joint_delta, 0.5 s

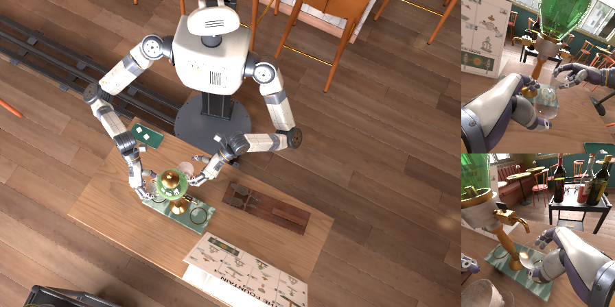R joints 46 42 -41 110 54 -58 69, 597 -99 860, 6 69 -72, 100 -9 0, 54, tips 15 11 124, 24 81 125, 6 79 125, -10 43 56, -22 41 51. L joints 28 31 -29 129 42 -66 77, 494 25 879, 4 -82 -58, -100 -5 0, 78, tips 15 0 125, 23 -93 125, 6 -93 125, -10 -40 66, -21 -40 59. Torso joints 545. Base. Camera 987 220 2407, -36 -4 -93, -21 98 5

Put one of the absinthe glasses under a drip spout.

R500500499500500499500531t500484500i500516500m500518500r500499503l500499503 L467469464473440537490492t500496500i500505500m500505500r500500500l500500500
